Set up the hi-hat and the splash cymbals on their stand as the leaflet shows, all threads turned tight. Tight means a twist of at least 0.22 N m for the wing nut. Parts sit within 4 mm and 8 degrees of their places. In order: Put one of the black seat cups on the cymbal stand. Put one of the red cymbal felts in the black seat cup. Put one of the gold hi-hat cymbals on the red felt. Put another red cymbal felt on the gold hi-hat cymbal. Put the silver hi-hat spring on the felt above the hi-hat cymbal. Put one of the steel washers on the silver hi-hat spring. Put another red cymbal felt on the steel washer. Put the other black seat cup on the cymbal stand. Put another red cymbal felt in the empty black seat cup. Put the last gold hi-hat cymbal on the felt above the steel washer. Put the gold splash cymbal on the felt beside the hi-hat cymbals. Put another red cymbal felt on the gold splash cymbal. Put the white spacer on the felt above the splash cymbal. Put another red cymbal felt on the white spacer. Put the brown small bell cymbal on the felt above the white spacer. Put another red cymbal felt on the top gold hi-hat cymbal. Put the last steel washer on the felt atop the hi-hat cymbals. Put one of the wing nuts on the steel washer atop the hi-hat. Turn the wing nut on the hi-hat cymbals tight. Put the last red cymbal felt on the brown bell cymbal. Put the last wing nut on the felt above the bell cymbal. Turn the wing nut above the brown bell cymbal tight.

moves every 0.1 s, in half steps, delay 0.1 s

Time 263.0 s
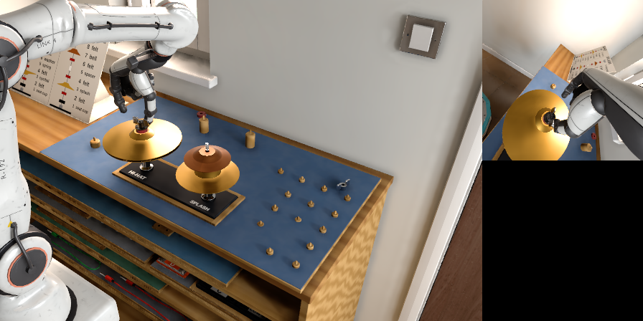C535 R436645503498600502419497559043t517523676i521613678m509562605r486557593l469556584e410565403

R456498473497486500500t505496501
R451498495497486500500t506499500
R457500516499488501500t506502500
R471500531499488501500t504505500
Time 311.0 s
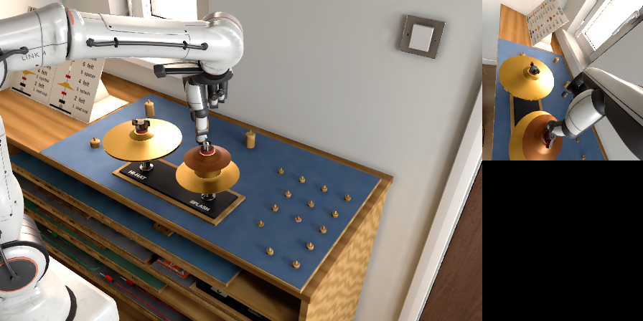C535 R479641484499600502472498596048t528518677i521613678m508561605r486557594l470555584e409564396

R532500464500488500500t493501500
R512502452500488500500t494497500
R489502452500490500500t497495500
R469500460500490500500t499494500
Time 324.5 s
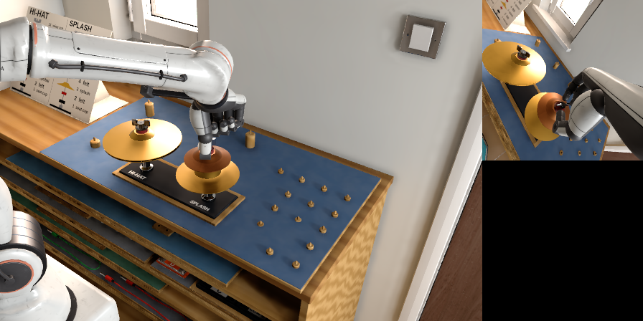C535 R485647468500600503509497600016t524540655i525593656m509561605r486557594l470555585e396564388

R499498499499540499500i500496500
R500498497500550497500t500503500i500497500
R499498499501552499500
R499498499501550499500t500501499i500497499m500501499r500500499l500500499
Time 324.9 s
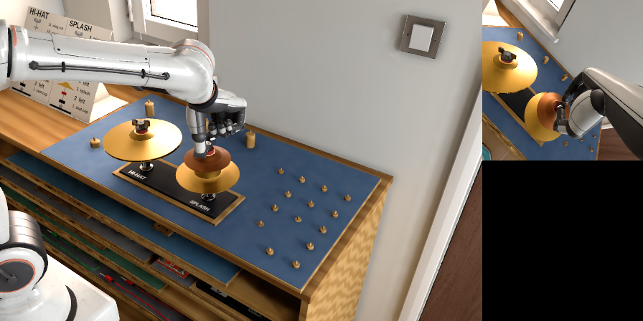C535 R485647468501600502536498593009t524545655i525589656m509561605r486557594l470555585e389565384

R499498499500546497500t502505497i501493497m500500496r500500496l500500496
R500498497500544497500t504508496i502490496m500500495l501500496
R501498496499544499500t506509497m500500495r500500496l501501496
R500498494500544500500i501490496m500500495r500500496l501501496
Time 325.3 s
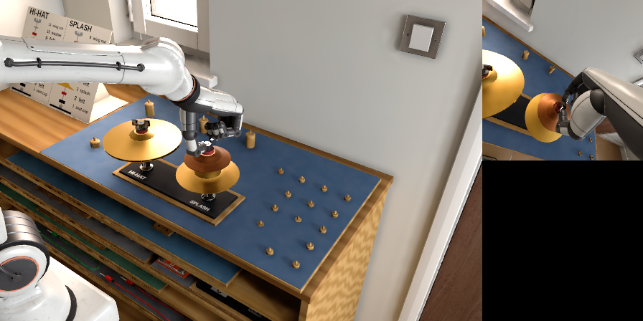C535 R484647468501600502566497575010t518544654i526589656m509562601r486557591l470556581e384566378

R500498494500546500500m500500496r500500496
R501498493499548499500t510508498i499491497m500500496r500501496l501501497
R500500492499552499500m500500496r500501496l500501497
R502500490499554499500i499492497m500500496r500501496l500501497
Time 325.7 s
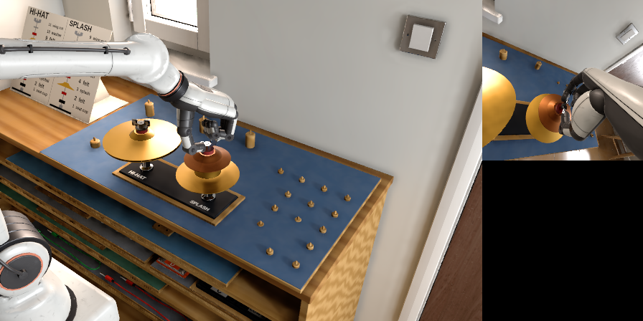C535 R484647468502600502586497552010t511544654i527588657m509562596r486557586l470557577e384567374

R502500487499548501500m500500496r500501496l500501497
R502500487499536501500t517506499i499494497m500501497l500501497
R500498497500494500500m500501497r499501497l500501498
Rm500502498r499502498l500501499
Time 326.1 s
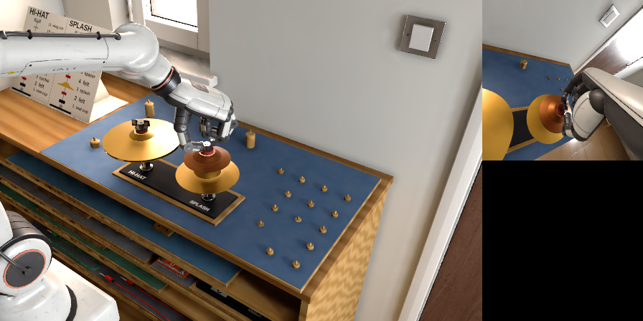C535 R484647469503600502596497528009t505544653i528587657m509562591r486558582l469558573e388566374

hold
Rr500502499
hold
R500498494500504500500t516507499i500496498
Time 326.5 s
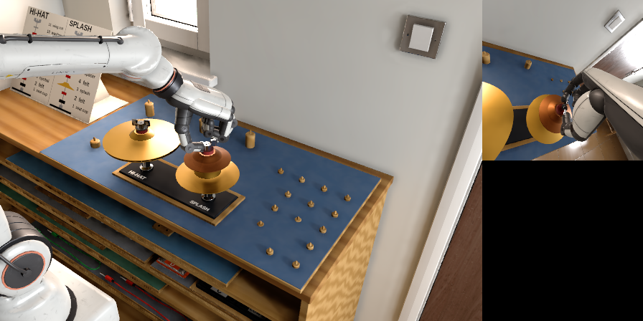C535 R484647469502600502593497537010t508543654i527586657m509564589r486560580l469559572e386567374

R499498496500488500500t515502500i499501499m500499504r500499502l501499502
R499500496500470500500t513495501i498509500m500497510r500498508l501497508
R500498497500462500500t509492500i497513500m499500511r500495509l501498508
R500498497500464500500t507491500i497513500m500500509r500498510l500498505
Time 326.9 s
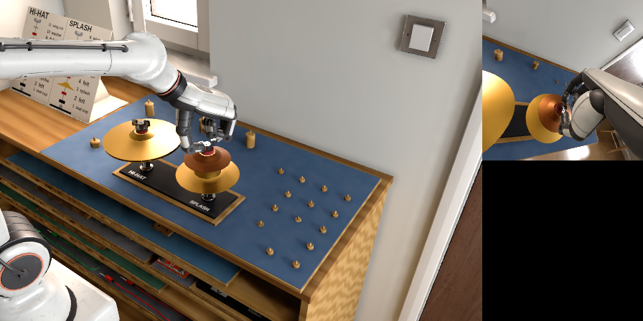C535 R484647468502600502584497554012t513543654i526590656m509562596r486559585l470557577e385567374

R499498499500464500500t509491500i498509500m500500508l500500502
R500492500501466499500t509493501i499502500r500501505l500500502
R501486499501472499500t507496501
R501474499500484500500t501500501l500500502
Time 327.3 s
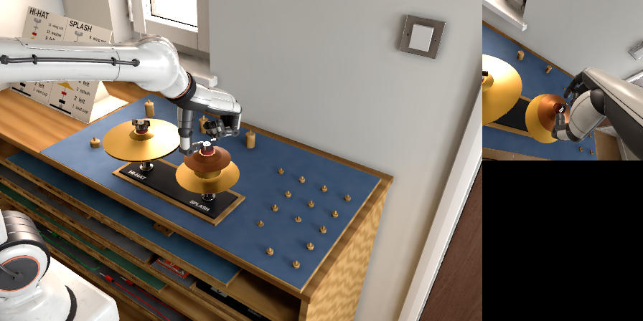C535 R484646469502600503566497575029t524531655i523601656m509562605r486557593l469557581e383567377

R501464499t498502500l501500502
R500452500
R500442500l501499501
R500430500l500499501
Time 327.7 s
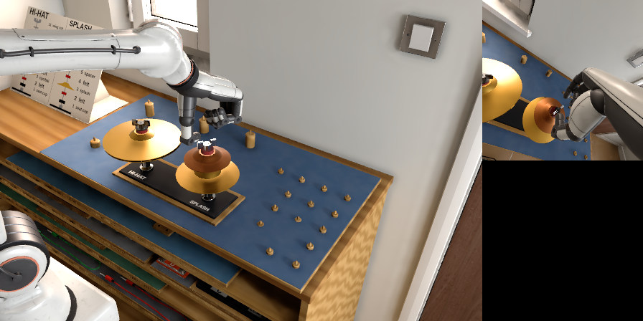C535 R484637468502600503563497578027t523532655i523601657m509562606r486557594l470557584e383567377

R500424500l500499501
R500434500
R500454500
R500476500
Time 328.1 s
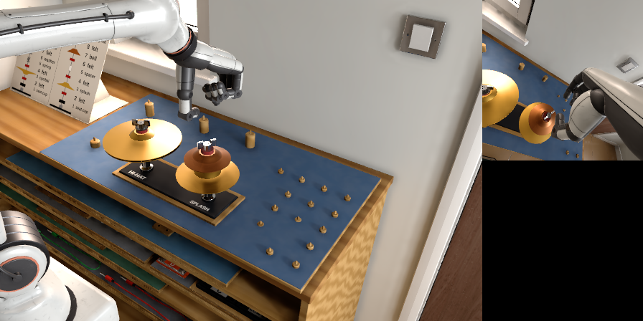C535 R484623468502600503563497577027t523533655i523601657m509562606r486557594l470555584e383567377

hold
hold
R501500499
hold
hold
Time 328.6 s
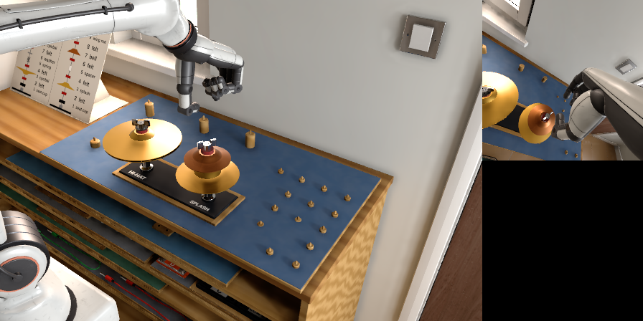C535 R484621468502600503563497578027t523533655i523601657m509562606r486557594l470555585e383567377

hold
hold
hold
hold
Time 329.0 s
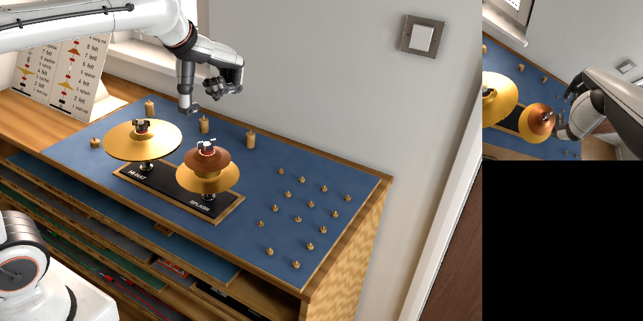C535 R484621468502600503563497578027t523533655i523601657m509562606r486557594l470555585e383567377

hold
hold
hold
hold
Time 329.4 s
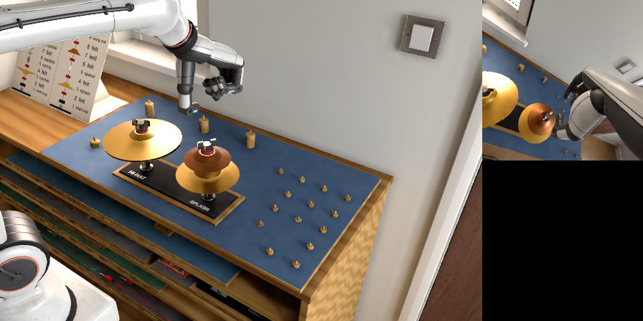C535 R484621468502600503563497578027t523533655i523601657m509562606r486557594l470555585e383567377

done
